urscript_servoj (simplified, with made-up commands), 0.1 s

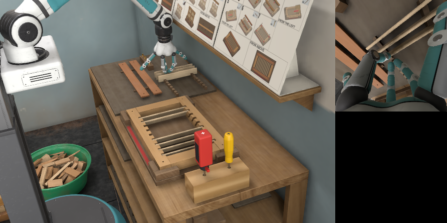R joints -20 60 79 7 39 105, 651 239 77, 2 9 -100, 1 -100 -9, 13, tips 0 -15 146, 113 -37 129, 8 12 146, -8 12 146, -112 -36 130. Torso joints 752. Base. Camera 105 -1463 882, 26 83 -50, 94 -34 -8
servoj([-0.3537, 1.0388, 1.3726, 0.1183, 0.6840, 1.8265])
rq_move(234)
set_thumb([0.000, -0.015, 0.146])
set_index([0.113, -0.037, 0.129])
set_middle([0.008, 0.012, 0.146])
set_ring([-0.008, 0.012, 0.146])
set_little([-0.112, -0.036, 0.130])
set_torso([0.752])
set_base([0.000, 0.000, 0.0000])

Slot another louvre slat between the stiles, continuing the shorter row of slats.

servoj([-0.3517, 1.0346, 1.3789, 0.1189, 0.6820, 1.8238])
set_thumb([0.000, -0.014, 0.146])
set_index([0.112, -0.036, 0.130])
set_middle([0.009, 0.011, 0.146])
set_ring([-0.009, 0.012, 0.146])
set_base([0.000, 0.000, -0.0002])
